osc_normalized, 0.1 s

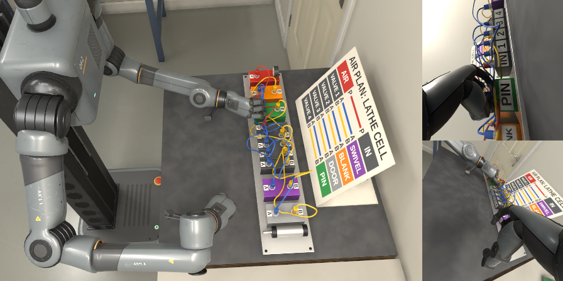R 438 -346 120, 0 1 -100, 57 82 1, 39, tips 17 8 115, 27 84 117, 6 44 75, -13 40 66. L 611 77 59, 84 35 -41, -50 79 -35, 0, tips 11 -39 106, 25 -58 111, 6 -45 63, -14 -43 56. Base. Camera 453 -736 1137, -2 54 -84, 100 -3 -5

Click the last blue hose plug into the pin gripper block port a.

[0.000, 0.000, 0.000, 0.000, 0.000, 0.000, 0.17, 0.000, 0.000, 0.000, 0.000, 0.000, 0.000, 0.000, 0.000, 0.000, 0.000, 0.000, 0.000, 0.002, -0.008, 0.010, 0.000, 0.000, 0.000, 0.99, 0.000, 0.000, 0.000, 0.000, 0.000, 0.000, 0.000, 0.000, 0.000, 0.000, 0.000, 0.000, 0.000, 0.000, 0.000]
